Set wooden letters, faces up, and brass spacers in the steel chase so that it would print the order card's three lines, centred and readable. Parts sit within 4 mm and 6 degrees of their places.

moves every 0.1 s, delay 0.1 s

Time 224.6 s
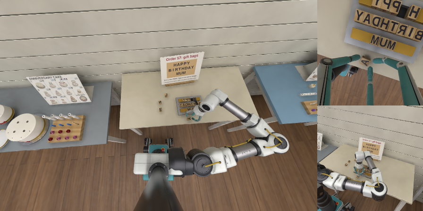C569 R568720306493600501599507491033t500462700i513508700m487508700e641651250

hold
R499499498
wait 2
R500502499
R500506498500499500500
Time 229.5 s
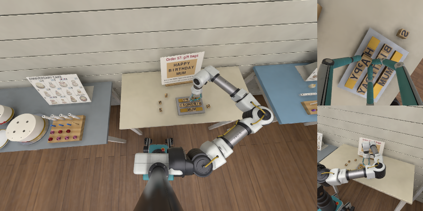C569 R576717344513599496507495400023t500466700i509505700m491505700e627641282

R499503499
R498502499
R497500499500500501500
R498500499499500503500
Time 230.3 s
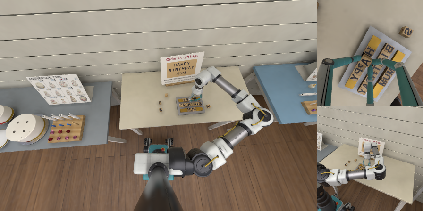C569 R576720344505600494506494400023t500466700i509505700m491505700e629644280

R501507500500500505500
R499506500
hold
R499502501
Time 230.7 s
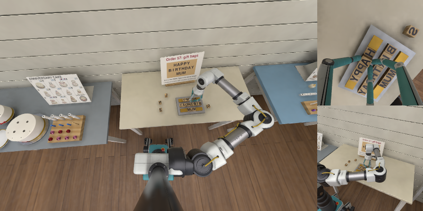C569 R576722344500600494507494400023t500466700i509505700m491505700e630645278

R499500501
R499501501501500500500
R500503498504500500500
R500505496506500500500
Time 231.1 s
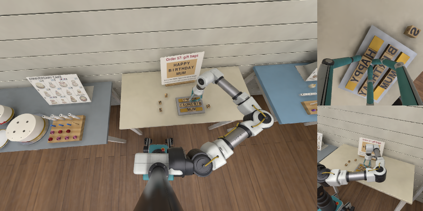C569 R576723345500600495507495400023t500466700i509505700m492505700e631646278

R500505495508500501500t500505500m501497500
R499503496507500501500t500505499i499496499
R499501497t500506499
Rm501497499
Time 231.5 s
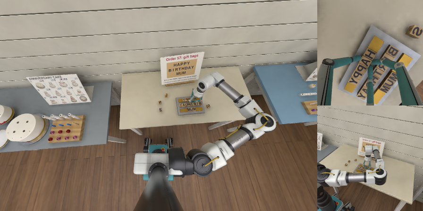C569 R576724344499600503507503400023t500466700i508505700m492505700e633647274

hold
hold
hold
Rt500496500i502501499m498501499
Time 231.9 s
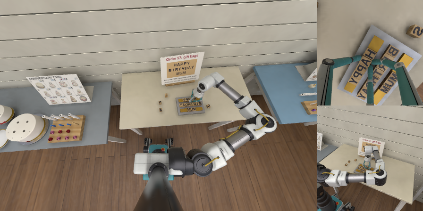C569 R576724344499600503507503400023t500466700i508505700m492505700e633647274

hold
Rt500496500
Rt500499500i504502501m496502501
Rt500501500i503501501m497502501
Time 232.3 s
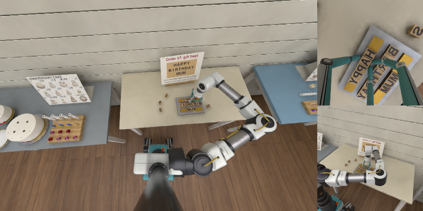C569 R576724344499600503507503400029t500462700i510506699m489507699e633647274

Ri502501501m498501501
hold
hold
Rt500499500i501500500
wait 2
R499487499m499500499
R499474499
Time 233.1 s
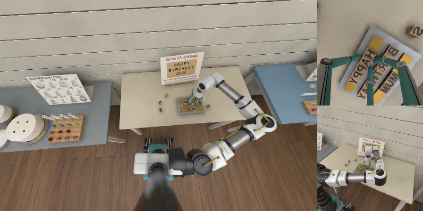C569 R576724344499600503507503400032t500462700i513507700m487508700e633647273

R499458499498500499500
R499448499497500499500e496482505
R499446500
R498452499
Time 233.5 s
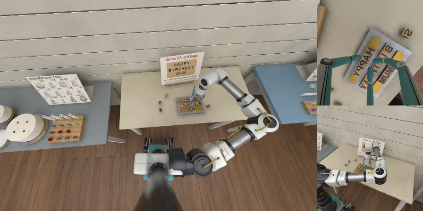C569 R576712344500600502506502400033t500462700i513507700m487508699e632643274

R499467499
R499482498499500500500
hold
R499497499
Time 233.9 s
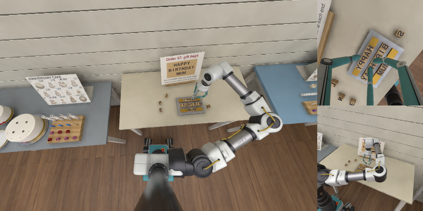C569 R576701343500600500507500400033t500462700i513507700m487508699e631638274

hold
hold
R501492490t500506499i514508499m486508500
R504484481t500501499i519511499m481511500
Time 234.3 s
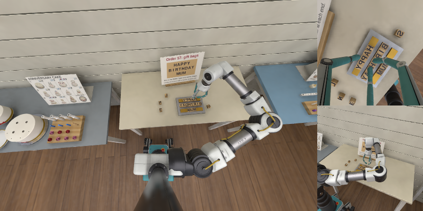C569 R576701343500600500507500400036t500463700i516509700m484509699e631638274

R508474468t500494500i521513500m479512500
R511468460t500486500i518511500m483510500
R512465456t500483500i516509500m484509500
R512465456t500483500i516509500m484509500
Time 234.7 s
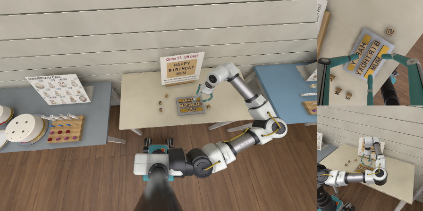C569 R579693334500600501507501400076t500455700i539523700m462522699e634638268

R511468460t500488500
R508472465e509499475
R505481476t500498500
Rm499501500
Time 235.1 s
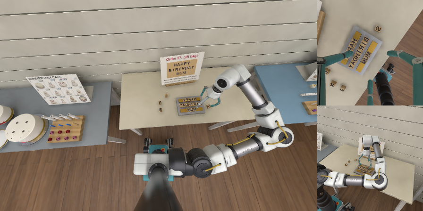C569 R582684321500600501507501400106t500440699i552530700m449530699e638639258

hold
hold
hold
hold
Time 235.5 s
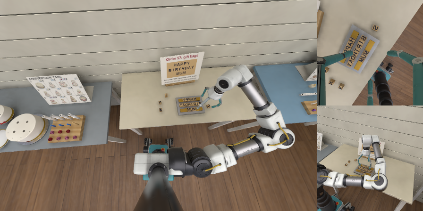C569 R582683320500600500507500400107t500440700i552530700m448530699e638638258

hold
hold
hold
hold
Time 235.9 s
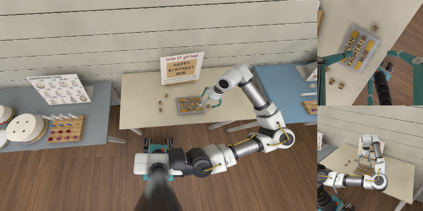C569 R582683320500600500507500400107t500440700i552530700m448530699e638638258

hold
hold
hold
hold
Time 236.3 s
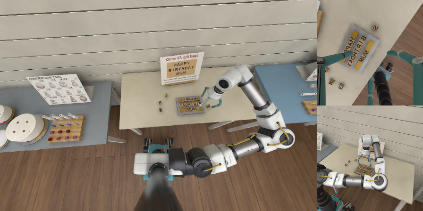C569 R582683320500600500507500400107t500440700i552530700m448530699e638638258

done
